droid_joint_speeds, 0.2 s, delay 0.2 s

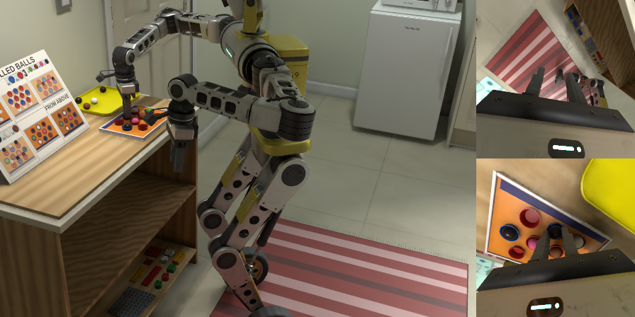R joints 86 55 -100 107 84 -78 45, 424 -244 47, 0 0 -100, 13 -99 0, 25. L joints 85 88 -78 129 -90 91 -136, 330 349 154, 10 1 -99, 6 -100 0, 42. Torso joints 379. Base. Camera 497 1597 851, -23 -85 -48, -97 24 4

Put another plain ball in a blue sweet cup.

[0.00, 0.00, 0.00, 0.00, 0.00, 0.00, 0.00, 0.64, 0.00, 0.00, 0.00, 0.00, 0.00, 0.00, 0.00, 0.61, 0.000, 0.000, 0.000, 0.00]
